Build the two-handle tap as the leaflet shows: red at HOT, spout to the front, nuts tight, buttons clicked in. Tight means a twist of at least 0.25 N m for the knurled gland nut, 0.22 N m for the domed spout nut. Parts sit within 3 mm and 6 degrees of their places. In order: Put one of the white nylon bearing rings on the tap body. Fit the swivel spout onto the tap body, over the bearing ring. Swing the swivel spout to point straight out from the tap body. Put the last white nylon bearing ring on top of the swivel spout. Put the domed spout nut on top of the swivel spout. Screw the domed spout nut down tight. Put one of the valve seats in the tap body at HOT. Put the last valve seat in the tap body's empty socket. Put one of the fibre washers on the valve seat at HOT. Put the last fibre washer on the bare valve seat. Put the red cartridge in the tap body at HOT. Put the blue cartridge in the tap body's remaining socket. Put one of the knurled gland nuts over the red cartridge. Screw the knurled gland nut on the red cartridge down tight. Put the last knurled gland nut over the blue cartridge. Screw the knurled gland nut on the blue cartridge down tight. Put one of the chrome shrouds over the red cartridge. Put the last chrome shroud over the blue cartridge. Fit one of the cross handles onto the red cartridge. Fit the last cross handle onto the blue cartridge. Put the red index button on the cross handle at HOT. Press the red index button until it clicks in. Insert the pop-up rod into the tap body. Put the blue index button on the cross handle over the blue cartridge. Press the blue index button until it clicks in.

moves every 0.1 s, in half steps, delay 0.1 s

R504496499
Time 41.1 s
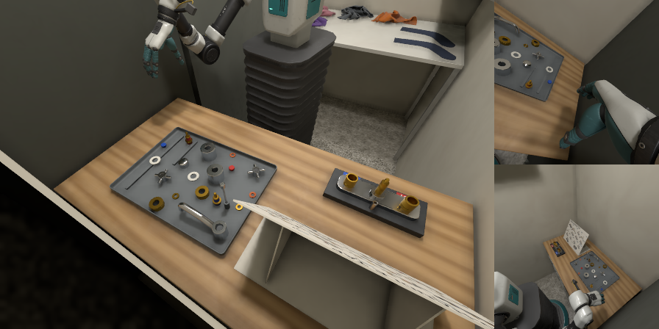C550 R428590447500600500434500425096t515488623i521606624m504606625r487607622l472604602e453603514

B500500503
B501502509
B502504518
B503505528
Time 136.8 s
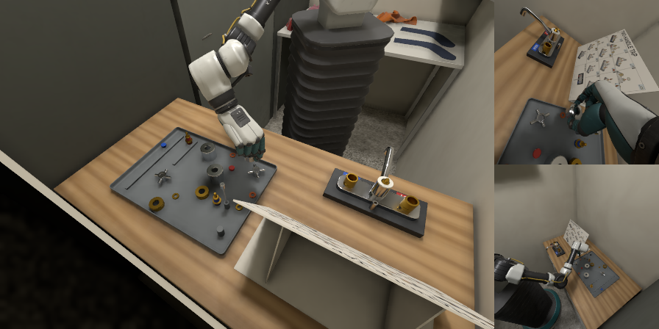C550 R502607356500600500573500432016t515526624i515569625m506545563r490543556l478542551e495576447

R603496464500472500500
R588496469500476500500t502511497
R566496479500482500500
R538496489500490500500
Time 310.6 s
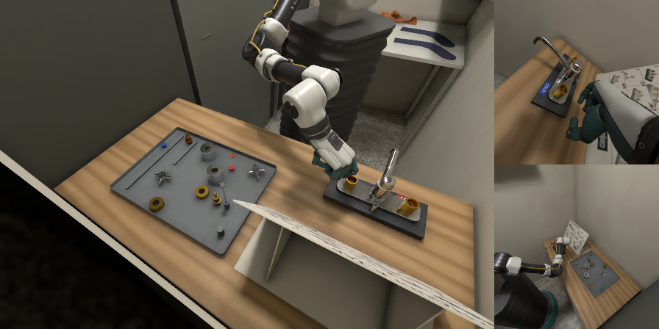C550 R552620348500600501582500443018t517523606i517570608m507543574r490541566l478540559e511576437

R501506504
hold
hold
hold
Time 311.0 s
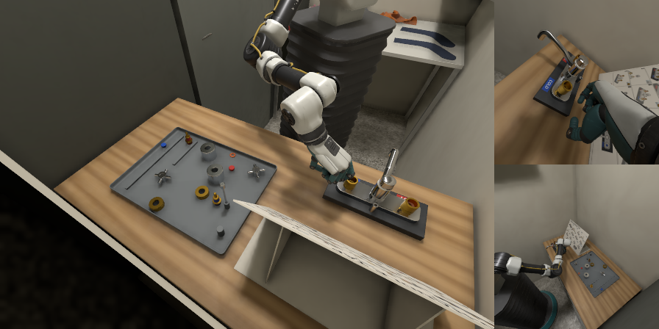C550 R552623348500600500583500444018t517523606i517570608m507543574r490541566l478540559e512577437

B500500496
B500500484
B500499468
B500499453
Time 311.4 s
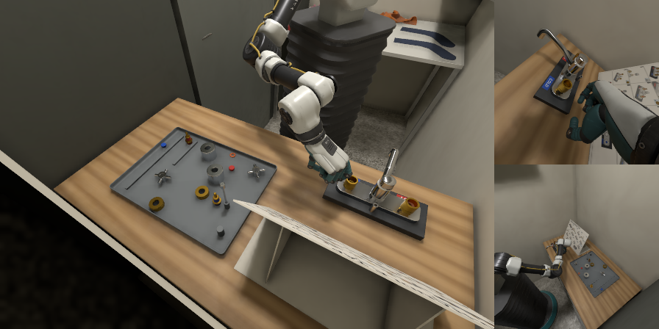C550 R549623349500600500582500442018t517523606i517570608m507543574r490541566l478540559e511577439

B500499442
B500498433
B500498432
B500498433
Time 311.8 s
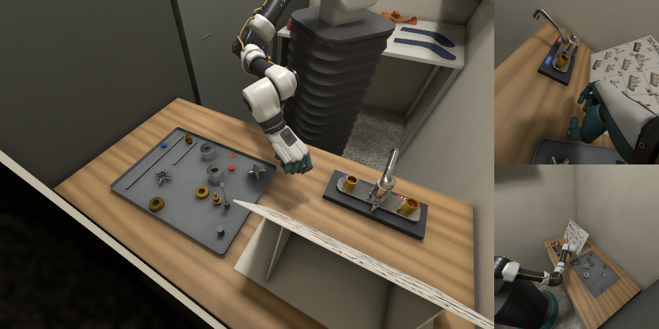C550 R524623358500600500571500430018t517523606i517570608m507543574r490541566l478540559e501577453

B500499441
B500499453
B500499469
B500500484
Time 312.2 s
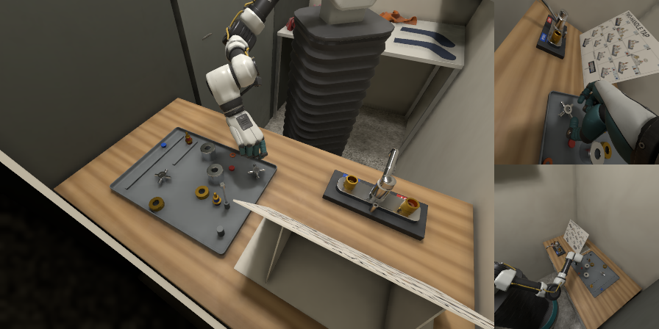C550 R499623373500600500558500418018t517523606i517570608m507543574r490541566l478540559e493577470

hold
hold
R496500508500494500500 B500500500
R487506516500486500500
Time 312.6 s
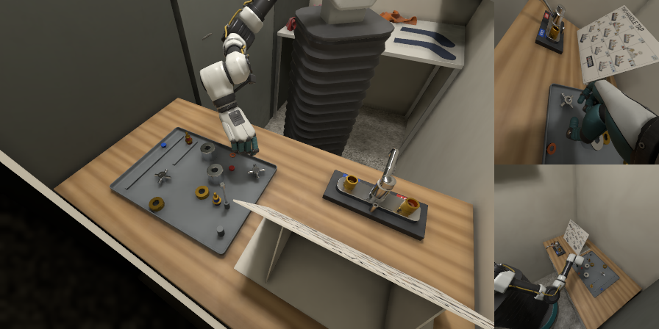C550 R495623376500600500556500417018t517523606i517570608m507543574r490541566l478540559e492577473

R475512527500476500500
R469516533500468500500
R464518539500464500500
R465518541500464500500
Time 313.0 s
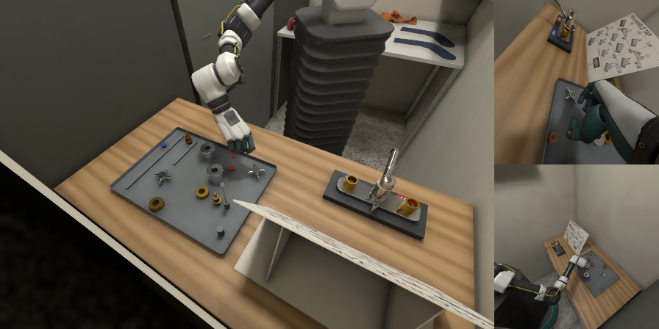C550 R490626380500600500567500426018t517523606i517570608m507543574r490541566l478540559e488574474

R465518541500464500500
R469520536500466500500
R480524524500478500500
R492524510500490500500
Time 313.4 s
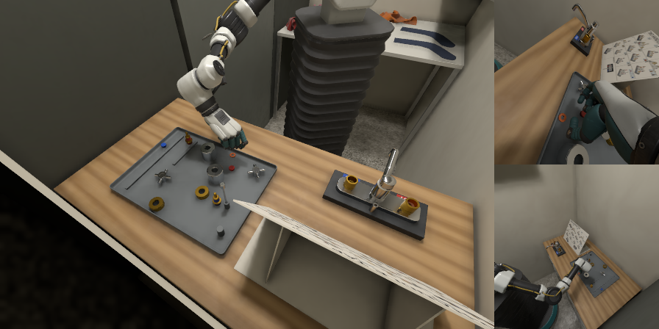C550 R482631389500600500585500447018t517523606i517570608m507543574r490541566l478540559e487571473

R501518504
R501510502
hold
hold
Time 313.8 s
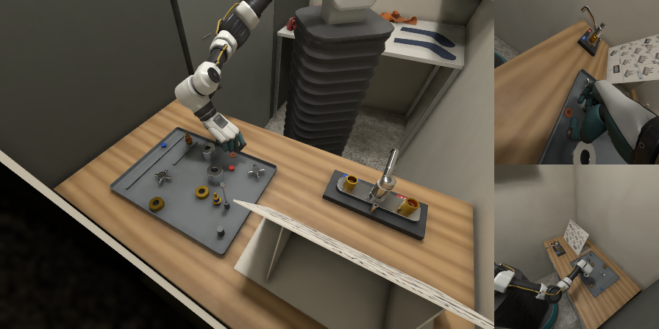C550 R482635389500600500586499449018t517523606i517570608m507543574r490541566l478540559e488572472

hold
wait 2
R507516500501500502500
R511534498
R512544497
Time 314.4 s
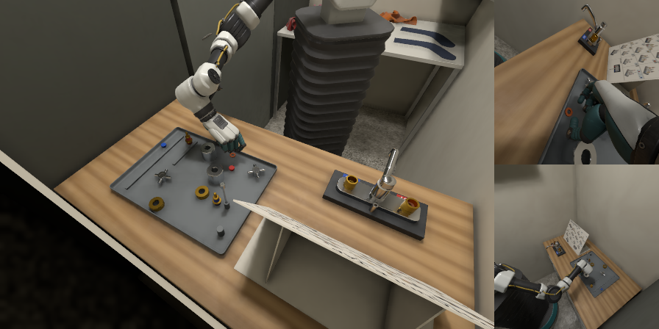C550 R482636389500600500586500449018t517523606i517570608m507543574r490541566l478540559e489573471

R506536498
R503522501
hold
hold
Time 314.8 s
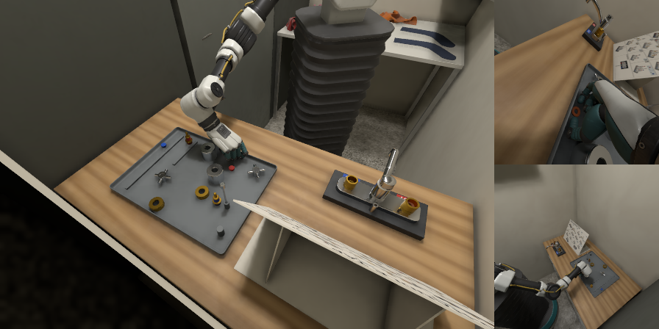C550 R483644388500600500586500449018t517523606i517570608m507543574r490541566l478540559e494576468

hold
Rt500505500i500495500
hold
Ri501495500
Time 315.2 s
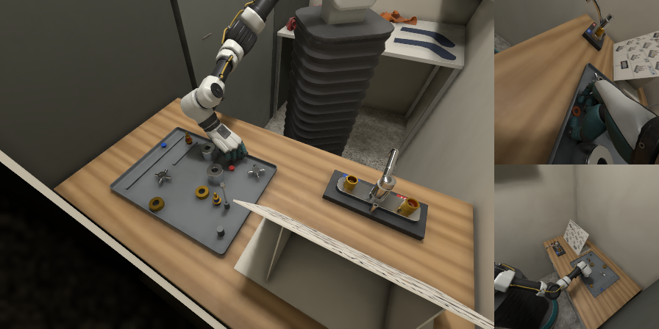C550 R483644388500600500586500449015t517526606i517568608m507543574r490541566l478540559e494576468

Ri501495500
Ri501495500
Rt500502500i500495500
Rt500503500i500495500
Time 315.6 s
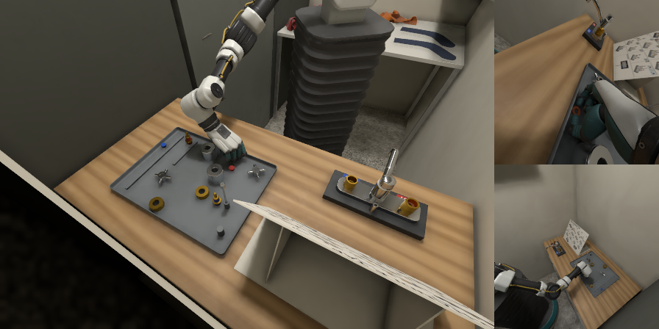C550 R483644388500600500586500449008t517529606i518561608m507543574r490541566l478540559e494576468

Ri500497500
Rt501502499i501498498r500500499
Rt501503498i501496497m500500497r500500497l501500498
hold
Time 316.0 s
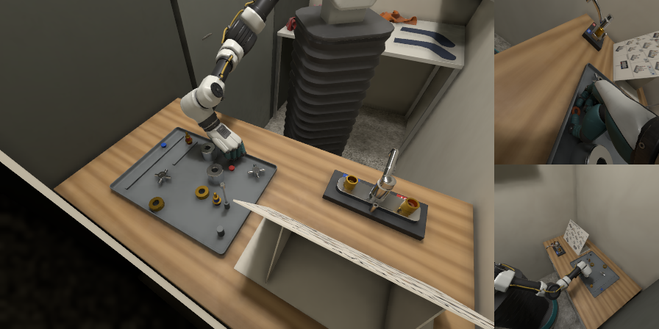C550 R483644389500600500586500449007t517530607i518561608m507543574r490541566l478540559e493576468

R503498501t500504498i500494498m500500497r500500497l501500497
Ri501494498m500500497r500500497
Rm500500497l500500498
Rm500500497r500500497l500500498
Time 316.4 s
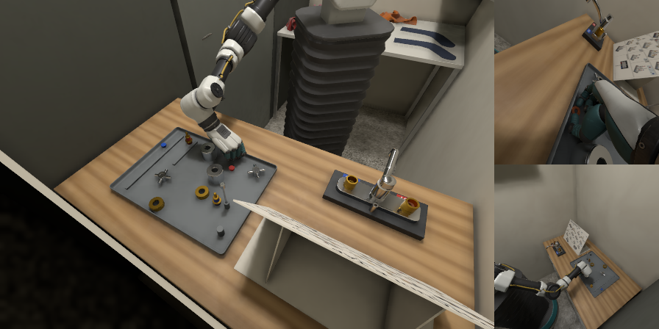C550 R483644388500600500586500449007t518530607i518561608m507544569r490540562l479540556e494576468

R503494501
R501476502m500500497r500501497l500501498
R504454502
R509430499
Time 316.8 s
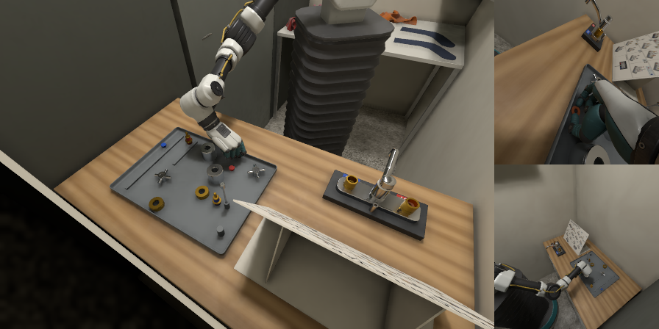C550 R483642388500600500586501449007t518530607i518561609m507544566r490541559l478540553e493576468

R518418495500502500500
R539418486500504500500m500501499r500501499l500501499
R561430475500508500500
R583452462500512500500
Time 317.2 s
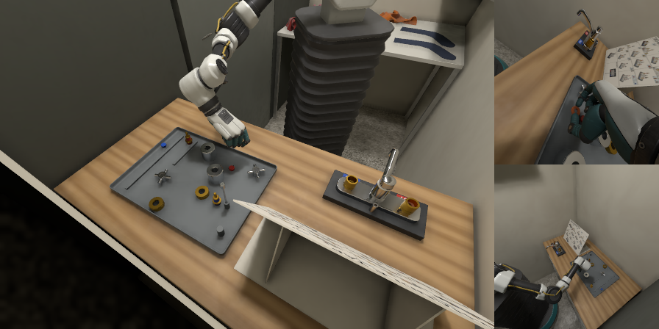C550 R490625385499600500584501446007t518530607i518561609m507544564r490542557l478541552e487571473

R598472455500514500500
R607488451499516498500
R610494449499516498500
R610498449500516500500
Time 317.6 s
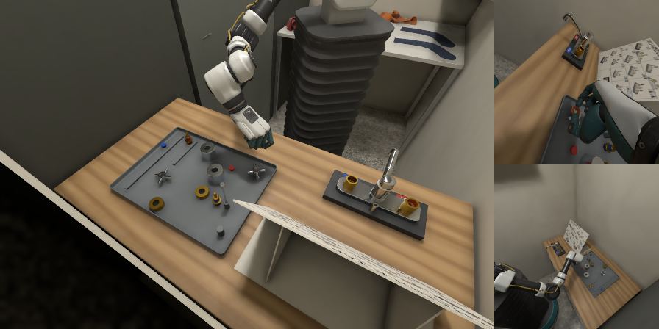C550 R507622377500600500579500439007t518530607i518561609m507545564r490542557l478542552e495578469

R613496449500516500500
R611496450498516501500
R611496450498516501500
R610498451500516500500
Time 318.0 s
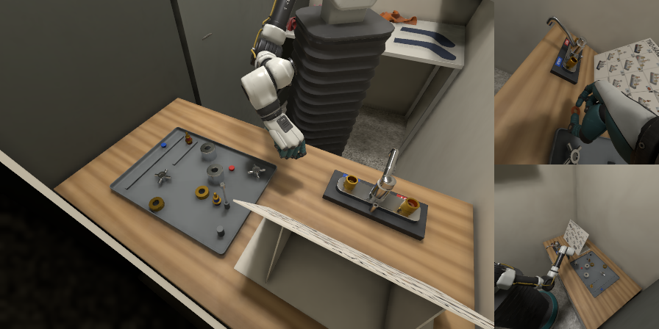C550 R532622365500600500571500429007t518530607i518561609m507545564r490542557l478542552e522590457

R610496451500514500500
R609498450498514501500
R609496450498516501500
R606496454498516501500
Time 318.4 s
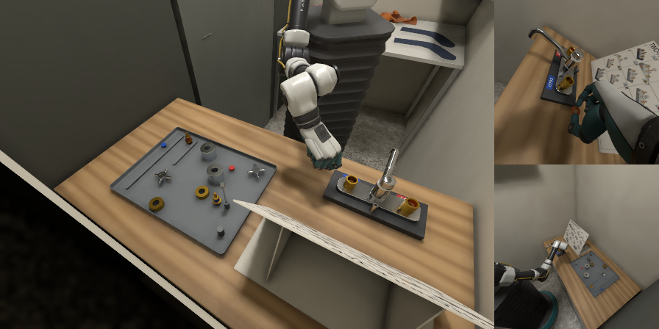C550 R551622356500600500564500423007t518530607i518561609m507545564r490542557l478542552e539590451

R597498458498514501500
R567508474500510500500
R534514486
R511514498498502501500
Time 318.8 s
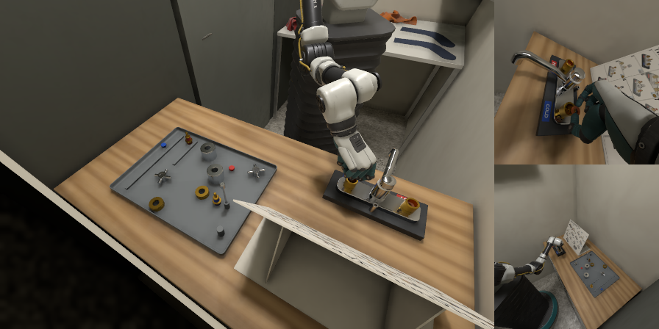C550 R568624348500600501557501418007t518530607i518561609m507545564r490542557l478542552e557586444

R506508501
R504504502
hold
hold
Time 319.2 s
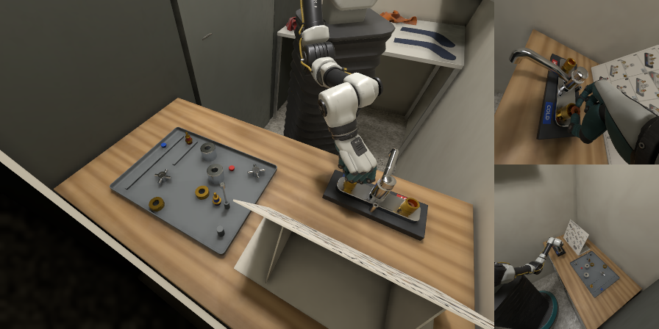C550 R569626348500600500557500418007t518530607i518561609m507545564r490542557l478542552e558586445

hold
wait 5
R503498501
R503502501
R504504499
